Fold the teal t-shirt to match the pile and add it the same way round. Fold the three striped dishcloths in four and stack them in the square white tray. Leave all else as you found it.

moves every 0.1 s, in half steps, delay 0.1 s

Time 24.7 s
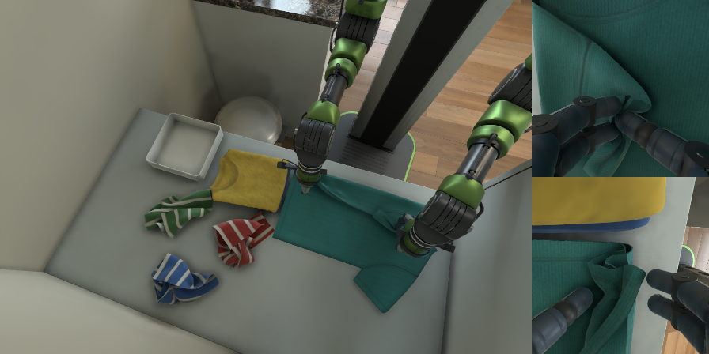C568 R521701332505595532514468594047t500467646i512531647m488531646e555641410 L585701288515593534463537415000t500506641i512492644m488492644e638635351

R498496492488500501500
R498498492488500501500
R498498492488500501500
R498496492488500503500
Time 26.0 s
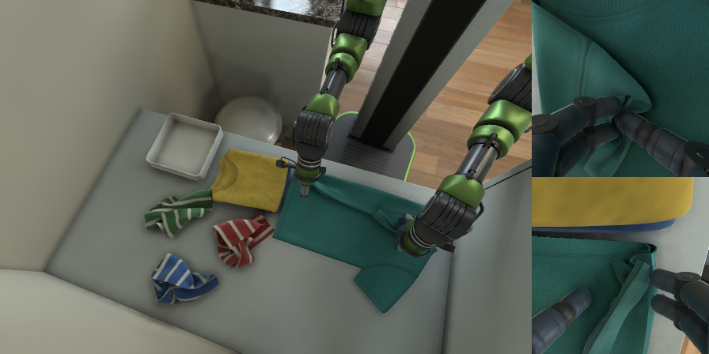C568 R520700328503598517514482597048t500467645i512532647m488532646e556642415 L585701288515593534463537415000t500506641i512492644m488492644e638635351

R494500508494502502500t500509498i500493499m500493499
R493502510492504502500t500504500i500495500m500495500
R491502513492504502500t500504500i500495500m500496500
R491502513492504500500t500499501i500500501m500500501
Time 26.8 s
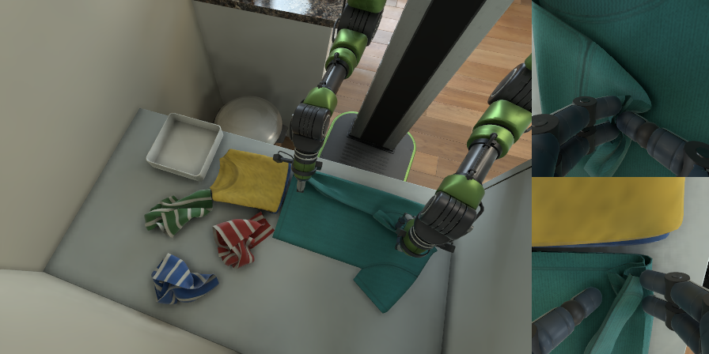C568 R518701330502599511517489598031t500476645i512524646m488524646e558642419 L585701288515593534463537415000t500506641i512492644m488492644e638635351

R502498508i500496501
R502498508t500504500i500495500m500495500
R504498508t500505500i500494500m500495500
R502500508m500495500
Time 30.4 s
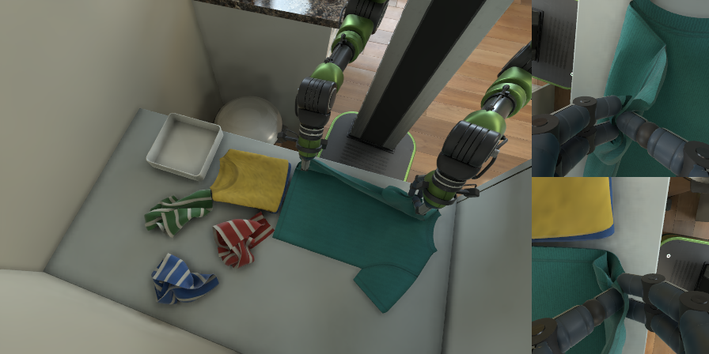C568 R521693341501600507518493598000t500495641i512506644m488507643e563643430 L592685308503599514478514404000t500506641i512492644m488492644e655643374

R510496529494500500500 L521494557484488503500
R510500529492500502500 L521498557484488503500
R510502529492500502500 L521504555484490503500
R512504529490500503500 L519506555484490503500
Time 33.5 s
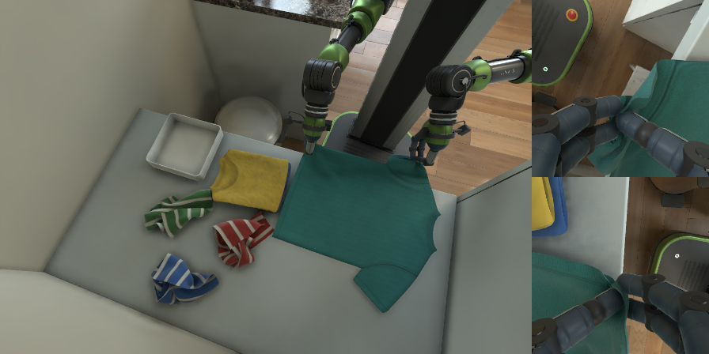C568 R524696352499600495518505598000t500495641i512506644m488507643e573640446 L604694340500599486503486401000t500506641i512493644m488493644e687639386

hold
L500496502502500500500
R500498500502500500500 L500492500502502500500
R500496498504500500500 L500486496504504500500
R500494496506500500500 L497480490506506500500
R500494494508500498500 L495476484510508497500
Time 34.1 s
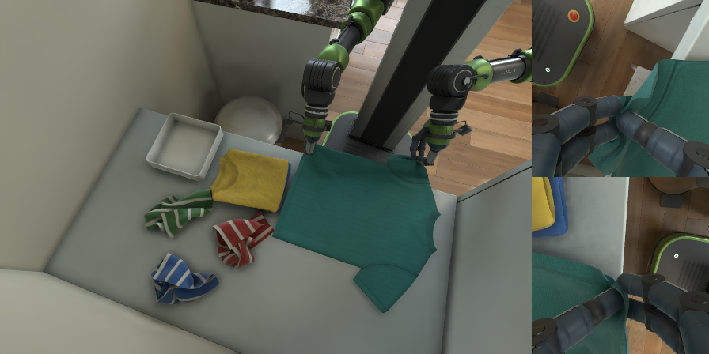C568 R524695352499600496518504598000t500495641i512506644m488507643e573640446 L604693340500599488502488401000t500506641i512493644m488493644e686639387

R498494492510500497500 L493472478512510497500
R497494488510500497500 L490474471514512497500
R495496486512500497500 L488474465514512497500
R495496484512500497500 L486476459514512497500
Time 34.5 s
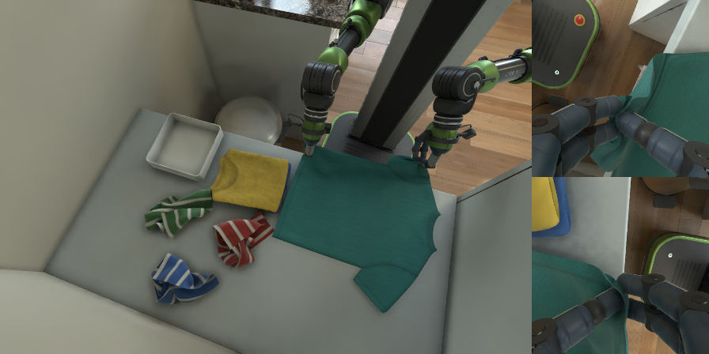C568 R524695351500600501518499598000t500495641i512506644m488507643e571641443 L602689337501600494496494400000t500506641i512492644m488493644e684640388

R495498482512500497500 L485480455514512497500
R495498480512500499500 L483484451514512497500
R495500478512500499500 L483490447514512497500
R493502478512500499500 L481492443514512497500
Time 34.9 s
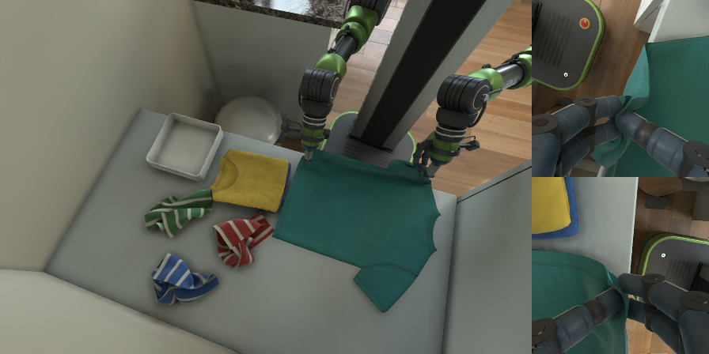C568 R523694348501600507518493598000t500495641i512506644m488507643e567642438 L600686330503600502490502401000t500506641i512492644m488493644e676641388

R493504478510500497500 L479496441514512497500
R493506476510500497500 L478500439514512497500
R493506476510500497500 L478504439514512497500
R493506476512500497500 L480508439514514499500
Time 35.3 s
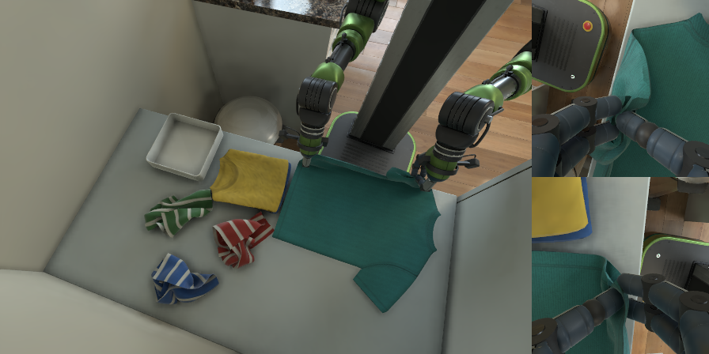C568 R522695344502599513518487598000t500495641i512506644m488507643e564643432 L597686321505599510483510402000t500505641i512492644m488493644e667643384

R493506476512500499500 L480512439516514499500
R495508476512500499500 L481516441516512499500
R495510478512500499500 L481520441514512497500
R493510478510500497500 L481524445514512497500
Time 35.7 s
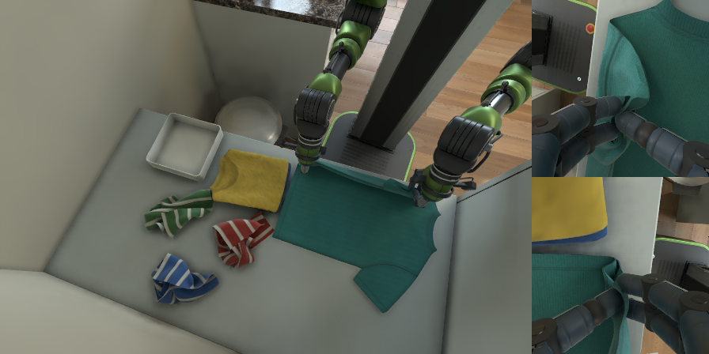C568 R521697341503598519517480596000t500495641i512506644m488507643e560643425 L593688311507598518477519405000t500505641i512492644m488493644e658643377

R495510480510500497500 L483526449514512497500
R495510480510500497500 L485528453514512497500
R497512484512500497500 L486530459514512497500
R495512486512500497500 L488534463514512497500
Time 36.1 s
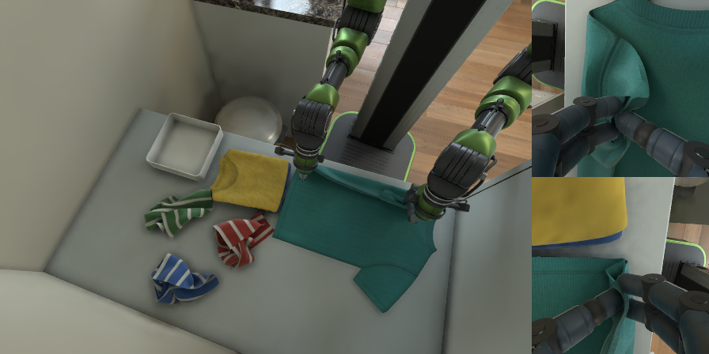C568 R520698337505597525517474595000t500495641i512506644m488507643e558643419 L590693303510596525471527408000t500505641i512492644m488493644e650642369

R497512488512500499500 L490534469514512499500
R497510490510500499500 L493532474512512499500
R500508494508500500500 L495528482510510499500
R500506496 L497522488508508500500
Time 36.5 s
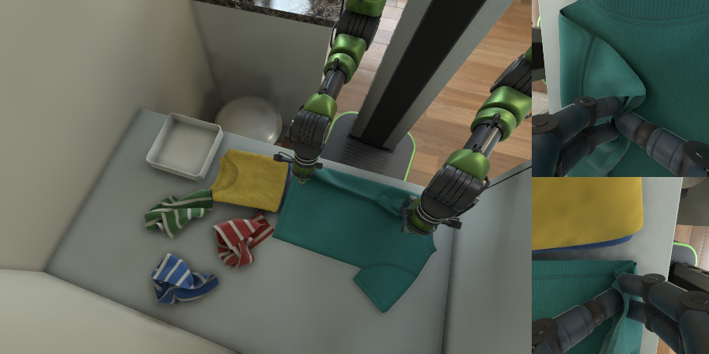C568 R519700335505595531517468593000t500495641i512506644m488507643e555642414 L589698298513594532466534413000t500505641i512492644m488493644e645640362

R500504498504500500500 L498516494
L500510498
R500500500
Lt500481489
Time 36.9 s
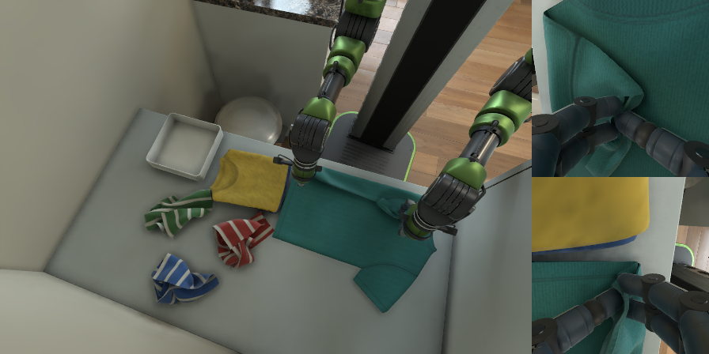C568 R519701335506594533517466593000t500495641i512506644m488507643e555641412 L588701297514593534463537415000t500505641i512492644m488493644e643639359

L500500502500500500500
hold
Lm500518491
hold
L500498500
L500498496
L500498492
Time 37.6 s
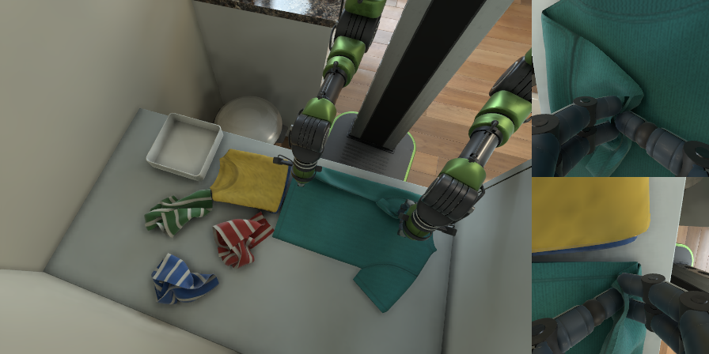C568 R519701335506594533517466593000t500495641i512506644m488507643e554641412 L588701297514593534463537415000t500505641i512492644m488493645e643639359

L497498490
Rt500514492i500487494m500488494 L497498488t500484491i500514493m500515493
R502498502498500500500t500500499i500501499m500501499 L497498488498498500500t500499499i500501499m500501498
R502498502494500500500t500482504i500516502m500516502 L497498488494498502500t500517504i500485502m500485502
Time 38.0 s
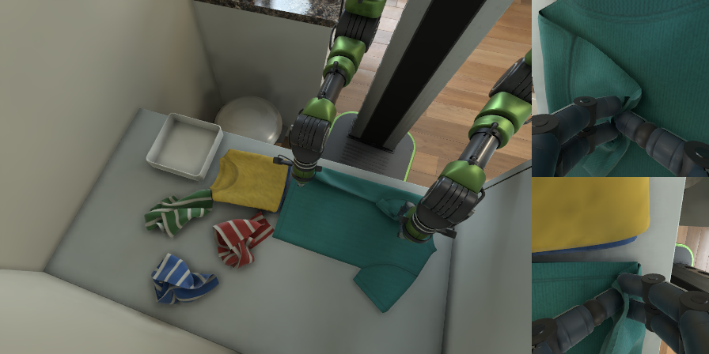C568 R519701335506594533517466593000t500495641i512506644m488507644e554641412 L588701295514593534463537415000t500505641i512492644m488492645e642638358

R500498500492500500500t500476505i500522503m500521503 L497498488492496502500t500524504i500480502m500480501
R500498498490500501500t500477505i500521503m500519503 L497498490490496505500t500523504i500481502m500481502
R500496496490500501500t500489502i500511502m500510502 L497498490488496505500t500512502i500490501m500490501
R500496496490500503500i500504500 L497498490488496505500t500504500
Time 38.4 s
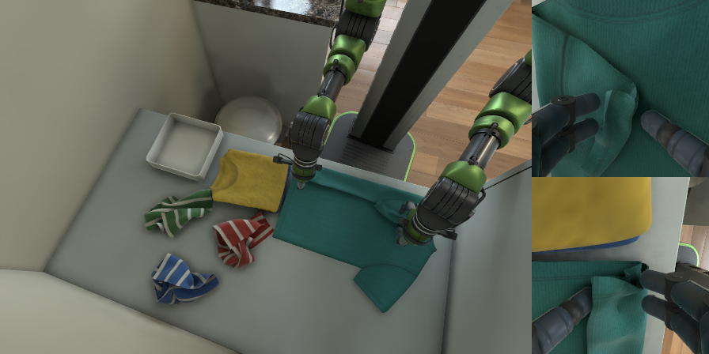C568 R519701335505595530517470594037t500472646i512526647m488526646e555642413 L587701293513594531465533413038t500528646i512474646m488473647e642638357

R498496494490500503500m500501500 L497496490488496505500
R498496494490500503500 L497496490488494505500t500499500
R497496490490500503500 L497496490488494505500
R497496488490500503500 L497496490488494505500
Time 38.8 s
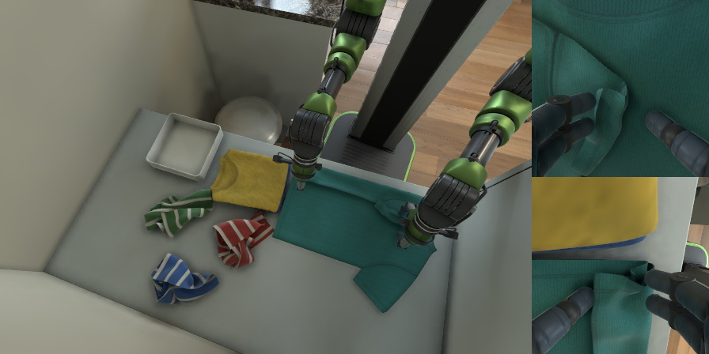C568 R518701333504597525517475595040t500471646i512528646m488528647e556642415 L586700291510596525466527410041t500529646i512472647m488472647e643639359

R497496488490500503500 L497496490488496505500
R497496486490500501500 L497498490488496505500
R495496488490500501500 L500498492490496505500
R497496490 L500498494492496502500
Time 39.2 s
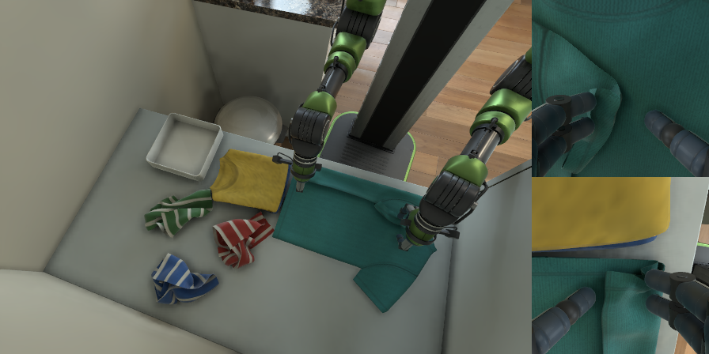C568 R518701331504598520517480596040t500471646i512528646m488528647e556642415 L586700289507598519468521408040t500529646i512472647m488472647e644639360

hold
hold
L500498502
L500498502
hold
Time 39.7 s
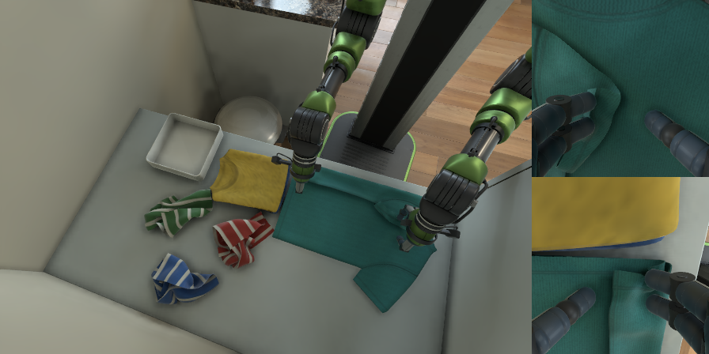C568 R517700330503598517517482597040t500471646i512528646m488528647e556642415 L586700289506598517469518407040t500529646i512472647m488472647e645640361

hold
R500498496498500502500 L500498496498498502500
R498498492496500502500 L497498490496494502500
R495498482492500502500 L495498482492490502500
R495498476490500501500 L491498475490486503500
R492498470490500501500 L488498471490484503500
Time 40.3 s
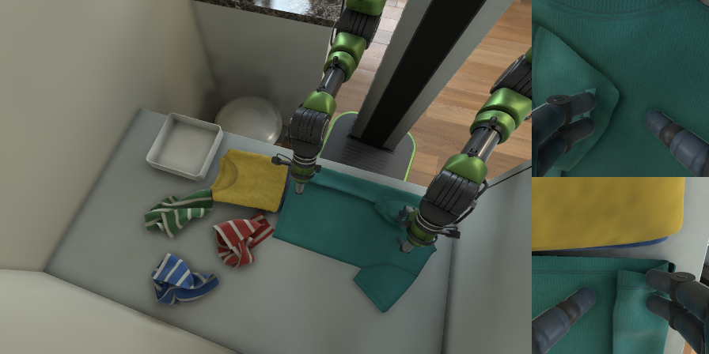C568 R517700329503599516517484597040t500471646i512528646m488528647e556642415 L585700287504599516471516406040t500529646i512472647m488472647e645639361

R492498470490500501500 L488498467490484503500
R492498468488500503500 L490498467490484503500
R494496470488498503500 L490496467488484503500
R494490468488498503500 L490492467488484503500
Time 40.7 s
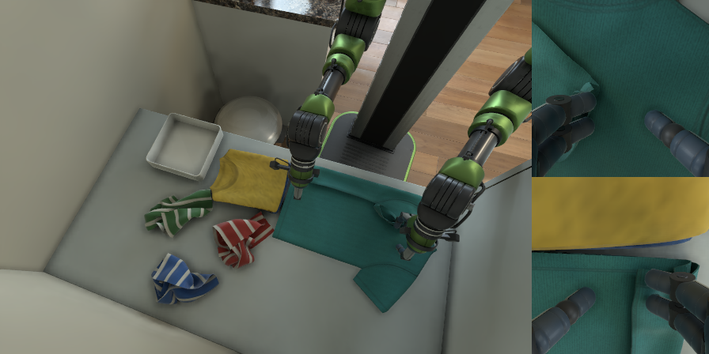C568 R515700324502599511518489598040t500471646i512528646m488528647e555642413 L583700282502599511479511403040t500529646i512472647m488472647e643639359

R492484468488496503500 L488484467488484501500
R492476468488496503500 L488478469488484501500
R492472468490496503500 L488474469490484501500
R494470472490496501500 L490474473490486501500
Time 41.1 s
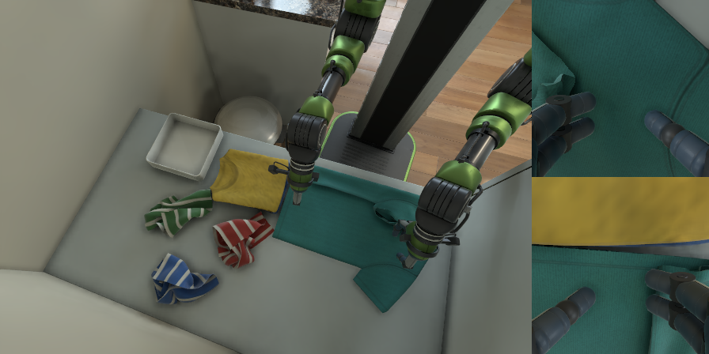C568 R514698319501600504516496599040t500471646i512528646m488528647e554641412 L581698277501600505487505401040t500529646i512472647m488472647e640638356

R495474478 L493476478492490500500
R497482488
L498490494
hold
